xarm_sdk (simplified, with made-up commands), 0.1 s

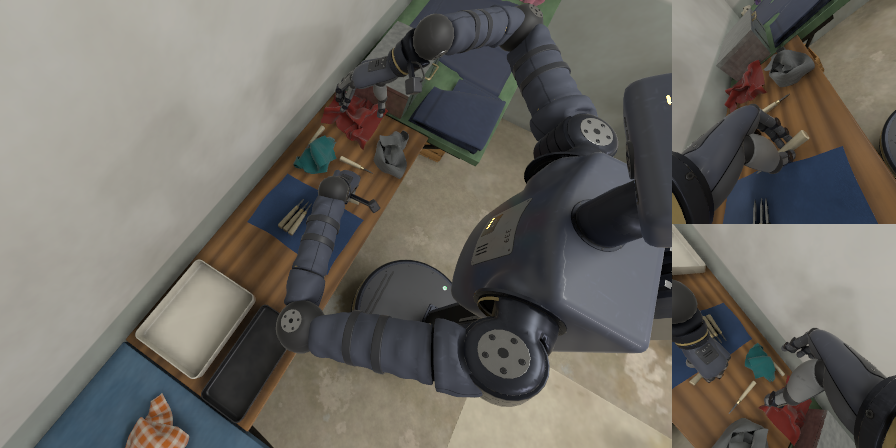R 504 -166 306, 0 0 -100, 94 34 0, 80, tips 15 1 126, 21 93 128, 4 99 125, -12 97 122, -28 99 105. L 455 -66 53, 0 1 -100, -13 99 1, 9, tips 16 -33 125, 22 -58 126, 4 -57 125, -13 -52 122, -27 -54 110. Base. Camera 311 347 876, 14 -35 -92, -85 -52 7
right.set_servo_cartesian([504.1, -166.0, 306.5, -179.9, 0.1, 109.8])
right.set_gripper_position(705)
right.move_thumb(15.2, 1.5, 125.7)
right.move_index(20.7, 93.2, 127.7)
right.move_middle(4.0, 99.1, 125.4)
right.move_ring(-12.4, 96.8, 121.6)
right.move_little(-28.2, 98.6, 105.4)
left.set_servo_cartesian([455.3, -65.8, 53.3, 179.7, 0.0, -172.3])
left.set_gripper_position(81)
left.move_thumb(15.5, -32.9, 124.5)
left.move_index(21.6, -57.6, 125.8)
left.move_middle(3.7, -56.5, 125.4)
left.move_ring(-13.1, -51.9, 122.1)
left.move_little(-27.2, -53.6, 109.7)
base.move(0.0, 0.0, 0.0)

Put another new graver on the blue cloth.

right.set_servo_cartesian([505.6, -181.8, 285.6, -180.3, -0.1, 117.1])
right.set_gripper_position(713)
right.move_thumb(15.1, -0.2, 124.6)
right.move_index(20.7, 94.2, 125.7)
right.move_middle(4.0, 94.3, 125.4)
right.move_ring(-12.4, 93.5, 121.6)
right.move_little(-28.1, 97.4, 105.9)
left.set_servo_cartesian([464.4, -59.0, 54.6, 179.7, 0.2, -166.2])
left.set_gripper_position(0)
left.move_thumb(16.1, -46.3, 120.6)
left.move_index(20.9, -49.5, 123.0)
left.move_middle(3.8, -55.1, 124.6)
left.move_ring(-12.2, -50.9, 121.4)
left.move_little(-27.5, -54.0, 109.7)
base.move(0.1, 0.0, 0.0)
